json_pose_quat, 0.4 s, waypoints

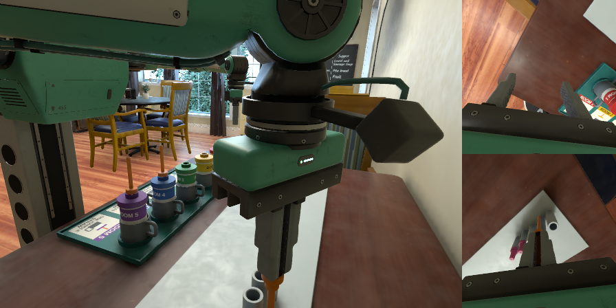R 754 -329 160, 0 1 -100, -53 -85 -1, 7. L 418 432 160, 0 0 -100, 38 -93 0, 72. Base. Camera 791 -539 326, -36 89 -28, 93 38 2
{"right": {"position": [0.754, -0.329, 0.160], "rotation": [0.007, -0.962, 0.274, 0.000], "gripper": 0.007}, "left": {"position": [0.418, 0.432, 0.160], "rotation": [0.000, 0.981, 0.192, 0.000], "gripper": 0.072}, "base": [0.000, 0.000, 0.000]}

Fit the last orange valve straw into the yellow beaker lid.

{"right": {"position": [0.737, -0.304, 0.226], "rotation": [0.007, -0.962, 0.274, 0.001], "gripper": 0.004}}
